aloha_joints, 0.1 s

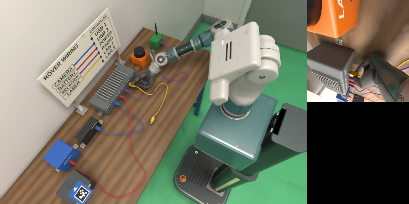R joints 57 58 -87 92 -61 25 -61, 575 -120 863, 48 88 -2, 0 -2 -100, 1, tips 15 35 124, 16 57 125, 7 45 63, -10 43 56, -22 41 51. Torso joints 713. Base. Camera 69 303 1804, 32 -35 -88, -85 -52 -11
[0.998, 1.008, -1.515, 1.606, -1.067, 0.431, -1.065, 0.01, 0.015, 0.035, 0.124, 0.016, 0.057, 0.125, 0.007, 0.045, 0.063, -0.010, 0.043, 0.056, -0.022, 0.041, 0.051, 0.713, 0.000, 0.000, 0.000]

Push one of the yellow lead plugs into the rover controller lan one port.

[1.004, 0.996, -1.509, 1.588, -1.063, 0.440, -1.065, 0.00, 0.020, 0.060, 0.113, 0.021, 0.031, 0.112, 0.007, 0.045, 0.063, -0.010, 0.042, 0.056, -0.021, 0.040, 0.052, 0.713, 0.000, 0.000, 0.000]
